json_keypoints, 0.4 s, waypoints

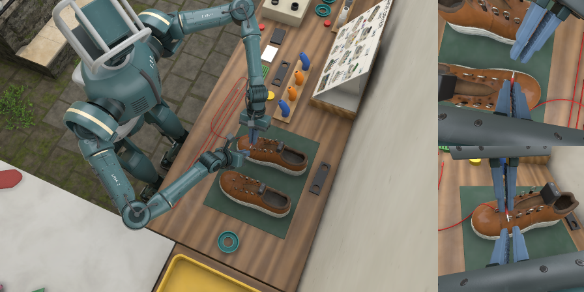R 498 18 110, 37 67 -65, 90 -9 42, 8. L 503 81 110, 15 -42 -90, -98 3 -18, 5. Base. Camera 676 -530 1392, -20 38 -90, 90 43 -2
{"right": {"points": [453.7, -61.7, 187.4, 485.3, 19.7, 103.9, 510.4, 17.3, 115.7]}, "left": {"points": [484.9, 130.4, 217.2, 491.2, 81.0, 107.4, 515.4, 80.2, 111.9]}, "base": [0.0, 0.0, 0.000]}

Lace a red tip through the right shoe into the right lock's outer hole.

{"right": {"points": [444.1, -51.7, 154.3, 492.9, 34.8, 85.4, 515.9, 30.5, 102.2]}, "left": {"points": [490.6, 140.2, 214.7, 503.7, 101.5, 101.4, 523.4, 100.4, 105.9]}, "base": [-0.6, 0.2, 0.000]}
